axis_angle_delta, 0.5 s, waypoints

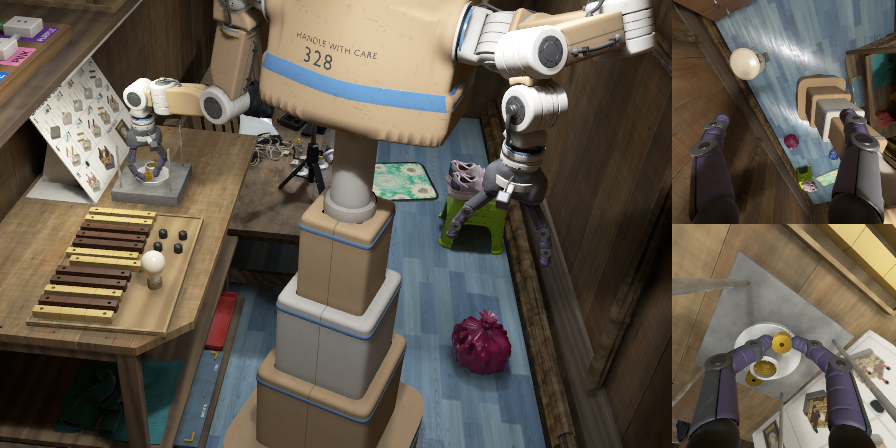R -17 -597 68, 0 0 -100, 79 -61 0, 19, tips 0 -21 145, 0 15 145. L 400 393 467, 0 0 -100, 0 -100 0, 126, tips 0 75 146, 0 -74 147. Base. Camera 1339 476 1113, -77 -29 -57, -40 91 7

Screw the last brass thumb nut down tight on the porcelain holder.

right position: 0.0 -0.1 0.0; rotation: 0.00 0.00 -1.00 57.7; gripper: 0.4; thumb: 0.0 1.4 -0.5; index: 0.0 -1.9 -0.8
left position: 0.0 0.0 0.0
base: 0.0 0.0 0.0
